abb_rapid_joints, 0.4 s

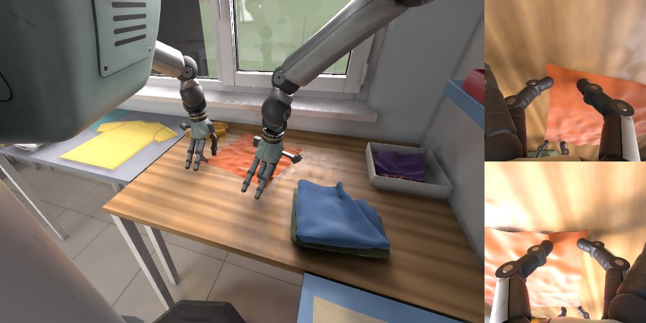R joints 76 52 -125 107 -41 -20 -12, 403 -269 22, 6 8 -99, -86 51 -1, 32, tips 0 -26 145, 23 103 129, 0 23 147, -23 103 129. L joints 75 -5 -121 56 -51 9 -50, 527 -57 24, -6 -13 -99, 89 -45 0, 31, tips 0 25 145, 23 -98 133, 0 -23 147, -23 -103 129. Torso joints 835. Base. Camera -160 -244 482, 81 8 -58, 6 -100 -5
T_ROB_R: MoveAbsJ [76.3,51.8,-124.6,106.9,-41.4,-19.8,-11.6], vmax, fine, tool0;
T_ROB_R: g_MoveTo 31.6;
T_ROB_R: Set_thumb [0.0,-25.9,145.0];
T_ROB_R: Set_index [23.0,102.9,128.8];
T_ROB_R: Set_middle [0.0,23.4,146.7];
T_ROB_R: Set_ring [-23.0,102.7,128.9];
T_ROB_L: MoveAbsJ [75.0,-5.2,-121.5,55.7,-51.4,9.3,-50.3], vmax, fine, tool0;
T_ROB_L: g_MoveTo 30.7;
T_ROB_L: Set_thumb [0.0,24.9,145.1];
T_ROB_L: Set_index [23.0,-97.9,133.2];
T_ROB_L: Set_middle [0.0,-23.4,146.7];
T_ROB_L: Set_ring [-23.0,-102.8,129.0];
Set_torso [834.9];
Set_base [0.0,0.0,0.0];

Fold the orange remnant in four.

T_ROB_R: MoveAbsJ [75.1,51.0,-124.7,105.1,-40.2,-19.6,-12.5], vmax, fine, tool0;
T_ROB_R: g_MoveTo 31.5;
T_ROB_R: Set_thumb [0.0,-26.3,144.9];
T_ROB_R: Set_index [23.0,102.9,128.7];
T_ROB_R: Set_middle [0.0,23.6,146.6];
T_ROB_R: Set_ring [-23.0,102.8,128.6];
T_ROB_L: MoveAbsJ [73.8,-6.1,-122.2,53.1,-50.7,10.0,-51.3], vmax, fine, tool0;
T_ROB_L: g_MoveTo 31.1;
T_ROB_L: Set_thumb [0.0,24.5,145.1];
T_ROB_L: Set_index [23.0,-102.5,128.6];
T_ROB_L: Set_middle [0.0,-23.9,146.6];
T_ROB_L: Set_ring [-23.0,-103.0,129.3];
